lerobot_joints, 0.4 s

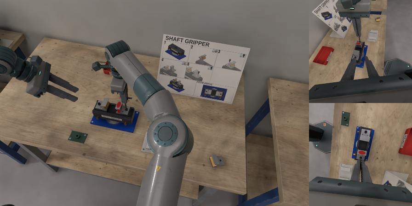R joints 109 -11 -102 56 -66 88 133, 641 165 194, 0 0 -100, 93 36 0, 5. L joints 96 79 -73 124 -73 69 -4, 523 320 252, 39 -49 -78, -78 -63 0, 35. Torso joints 658. Base. Camera 249 -193 941, 49 27 -83, 51 -86 3
{"right_j1.pos": 109.1, "right_j2.pos": -10.6, "right_j3.pos": -102.0, "right_j4.pos": 56.2, "right_j5.pos": -65.8, "right_j6.pos": 88.0, "right_j7.pos": 133.4, "right_grip.pos": 4, "left_j1.pos": 96.2, "left_j2.pos": 79.4, "left_j3.pos": -73.3, "left_j4.pos": 124.1, "left_j5.pos": -73.2, "left_j6.pos": 69.1, "left_j7.pos": -4.4, "left_grip.pos": 27, "t1.pos": 658.3, "forward.pos": 0.0, "left.pos": 0.0, "turn_left.pos": 0.0}

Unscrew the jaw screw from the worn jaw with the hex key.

{"right_j1.pos": 109.3, "right_j2.pos": -10.7, "right_j3.pos": -102.9, "right_j4.pos": 56.2, "right_j5.pos": -65.0, "right_j6.pos": 87.4, "right_j7.pos": 141.8, "right_grip.pos": 0, "left_j1.pos": 96.2, "left_j2.pos": 79.4, "left_j3.pos": -73.3, "left_j4.pos": 124.1, "left_j5.pos": -73.2, "left_j6.pos": 69.1, "left_j7.pos": -4.4, "left_grip.pos": 27, "t1.pos": 658.4, "forward.pos": 0.0, "left.pos": 0.1, "turn_left.pos": 0.0}
